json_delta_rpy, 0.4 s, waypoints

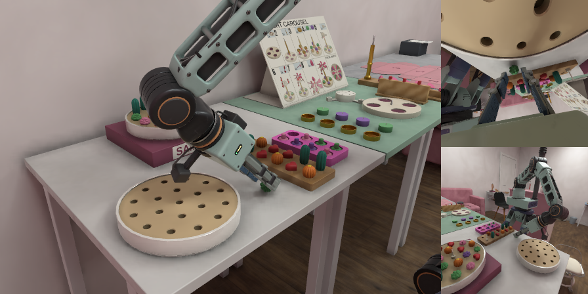R 399 299 41, -2 -71 -71, 100 -2 -1, 37. Camera 3 754 377, 68 -60 -41, -67 -74 -2

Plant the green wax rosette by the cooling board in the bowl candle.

{"arm": {"position": {"x": 0.8, "y": -0.8, "z": -17.2}, "rotation": {"roll": 0.1, "pitch": 0.0, "yaw": 0.0}}}
